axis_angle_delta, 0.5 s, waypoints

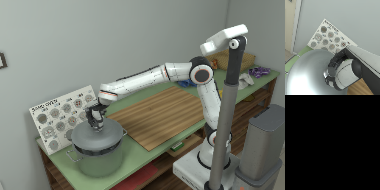R 529 410 254, 0 -2 -100, 100 -2 0, 34, tips 23 39 177, 34 94 178, 9 94 178, -14 61 79, -31 59 72. Base. Camera -505 925 1110, 67 -54 -51, -64 -77 -2

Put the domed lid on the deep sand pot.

position: -0.2 0.9 0.0; rotation: 0.96 0.13 0.24 0.5; gripper: 1.9; thumb: 0.1 1.3 -0.3; index: -0.1 -0.7 -0.2; middle: 0.0 -0.6 -0.2; ring: -0.1 0.0 0.0; little: 0.1 0.0 0.0
base: 0.0 0.0 0.0
